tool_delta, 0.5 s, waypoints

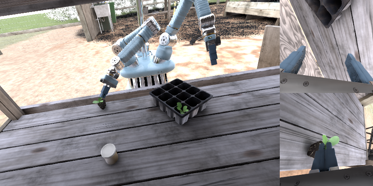R -281 455 632, -46 60 -66, -59 -76 -28, 4. L 359 318 667, 3 72 -70, 42 62 66, 94. Camera 931, -7 59 81, 99 12 0

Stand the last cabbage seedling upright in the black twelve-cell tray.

R505514489500501500501 L500501500500500500500
